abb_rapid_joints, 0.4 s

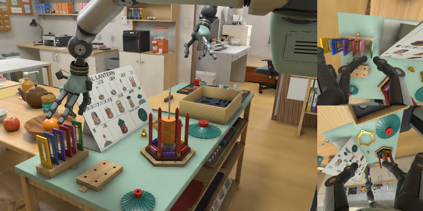R joints 123 76 -123 97 -71 32 -50, 503 -395 1127, 11 48 -87, -97 24 1, 59, tips 0 -39 145, 23 102 130, 0 37 146, -23 102 129. L joints 95 11 -125 52 -58 17 -133, 724 165 979, 17 1 -99, -2 -100 -1, 13, tips 0 16 145, 23 -102 129, 0 -14 147, -23 -98 133. Torso joints 846. Base. Camera 78 792 1310, 43 -84 -33, -89 -46 1
T_ROB_R: MoveAbsJ [123.1,76.0,-122.6,97.3,-70.6,31.9,-50.4], vmax, fine, tool0;
T_ROB_R: g_MoveTo 58.7;
T_ROB_R: Set_thumb [0.0,-39.0,144.6];
T_ROB_R: Set_index [23.0,102.1,129.7];
T_ROB_R: Set_middle [0.0,37.4,146.4];
T_ROB_R: Set_ring [-23.0,102.4,129.3];
T_ROB_L: MoveAbsJ [95.4,10.8,-125.1,52.4,-57.7,17.0,-133.0], vmax, fine, tool0;
T_ROB_L: g_MoveTo 12.8;
T_ROB_L: Set_thumb [0.0,16.1,144.9];
T_ROB_L: Set_index [23.0,-102.2,129.1];
T_ROB_L: Set_middle [0.0,-14.4,146.7];
T_ROB_L: Set_ring [-23.0,-97.8,133.3];
Set_torso [846.4];
Set_base [0.0,0.0,0.0];

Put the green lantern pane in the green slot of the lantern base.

T_ROB_R: Set_thumb [0.0,-39.5,144.7];
T_ROB_R: Set_index [23.0,101.7,130.1];
T_ROB_R: Set_ring [-23.0,102.3,129.8];
T_ROB_L: MoveAbsJ [93.7,9.4,-126.1,49.9,-56.4,17.7,-134.3], vmax, fine, tool0;
T_ROB_L: g_MoveTo 13.5;
T_ROB_L: Set_thumb [0.0,16.5,145.1];
T_ROB_L: Set_index [23.0,-101.4,129.9];
T_ROB_L: Set_middle [0.0,-14.8,146.7];
T_ROB_L: Set_ring [-23.0,-102.2,129.0];
